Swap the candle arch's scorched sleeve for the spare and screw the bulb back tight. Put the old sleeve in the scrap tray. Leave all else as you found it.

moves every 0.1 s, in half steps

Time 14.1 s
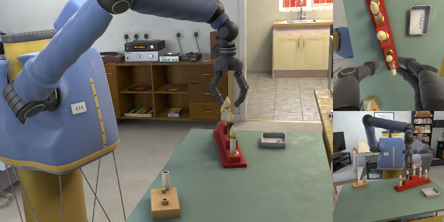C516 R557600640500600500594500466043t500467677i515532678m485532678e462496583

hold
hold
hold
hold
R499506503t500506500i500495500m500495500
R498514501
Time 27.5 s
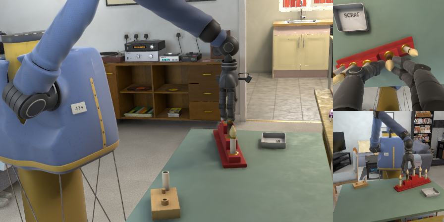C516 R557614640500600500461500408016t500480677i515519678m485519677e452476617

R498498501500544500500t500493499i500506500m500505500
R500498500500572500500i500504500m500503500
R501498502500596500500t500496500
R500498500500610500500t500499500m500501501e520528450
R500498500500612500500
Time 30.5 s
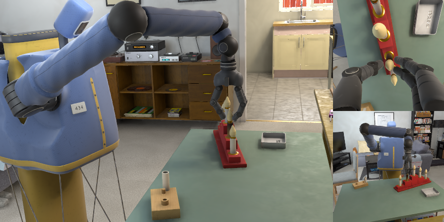C516 R556614639500600500596500471025t500476677i515523678m485523678e471515572

R498498504500488500500t500505500i500495500m500494500e492478514
R497498502500484500500i500494500m500494500
R498498501500474500500t500502499i500497499m500498499
R500500500500460500500t500506498i500494498m500497498
R500498500500434500500t500509497i500493497m500495498
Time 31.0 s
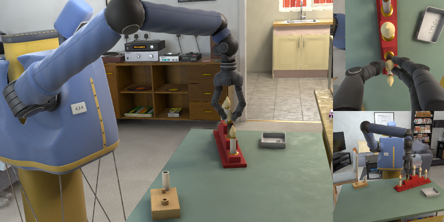C516 R556614639500600500600500492014t500481677i515517679m485517678e469511574

R499498498500410500500t500509497i500493497m500495498
R500498500500398500500t500510496i500492497m500494498
R500498500499398498500m500495498e489470521
R502498499499396498500
R501496502500396500500
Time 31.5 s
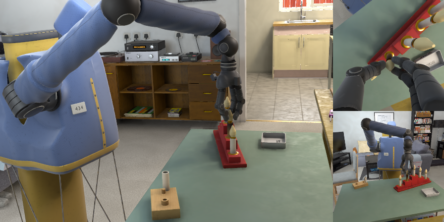C516 R557614639500600500570500572012t500483676i515517678m485517678e466503578

R501498502500396500500e490468530
R502498503500396500500
R502498503499394498500
R502498503500394500500e487468536
R500498504500392500500
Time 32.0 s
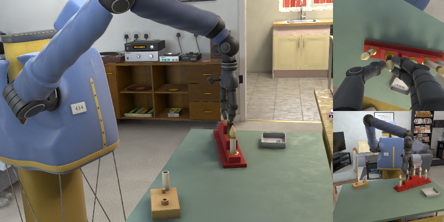C516 R557614638500600500482500598012t500483676i515517678m485517678e462494587

R501498506500390500500
R500498504500390500500e488468541
R499498506500392500500
R500498507499392498500
R499498506502390499500e486472546
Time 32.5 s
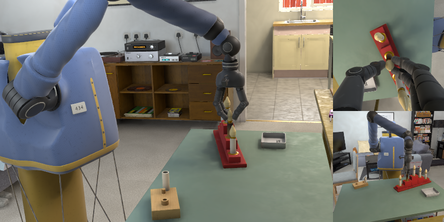C516 R558614639500600500408500539012t500482676i515516678m485517677e458485598

R497498507502390499500
R497498507500392500500
R497498507500392500500
R496496505500390500500e488478552
R496494505502396499500
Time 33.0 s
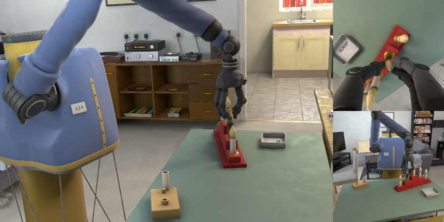C516 R558613640500600500417499444012t500482676i515516678m485517677e454478612

R495494503502406499500
R495494503500420500500
R497494502500452500500e500496514
hold
R498494501502498499500
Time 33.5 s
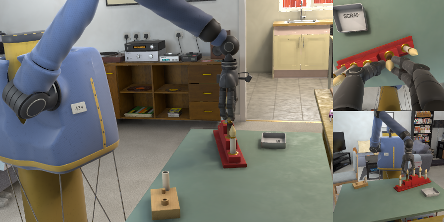C516 R557613640500600500461500408012t500482676i515516678m485517678e452475619

hold
hold
hold
R498498501500500500500
hold
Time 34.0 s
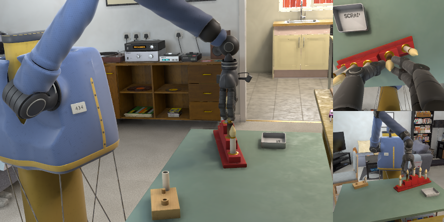C516 R557613640500600500462500408012t500482676i515516678m485517678e452475618

hold
hold
R497494502500498500500t500507498i500493498m500497499
R497494502500496500500t500503499i500497499m500499500e505506490
R497494502500500500500t500499500i500501500m500501500e506506487
R498494501500508500500t500498500i500502500m500502500e506506487
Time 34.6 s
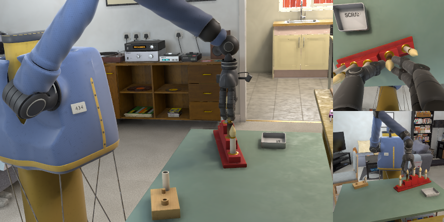C516 R557613640500600500462500407014t500481677i515518679m485517678e452475617

R498494501500526500500t500497500i500503500m500503500
R498496501500544500500t500496500i500504500m500505500
R500498500500574500500t500495499i500506499
R500498500500598500500m500504500
R500500500498610501500t500498500i500503500
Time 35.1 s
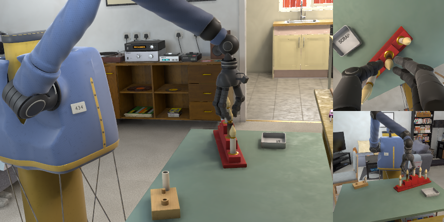C516 R557612640500600501416501446026t500475676i515524678m485523678e453478608

R500498500498612501500i500501500e522532456
R501498502498612501500
R501498502500612500500
R500498500500612500500e521536454
R497498499498612501500
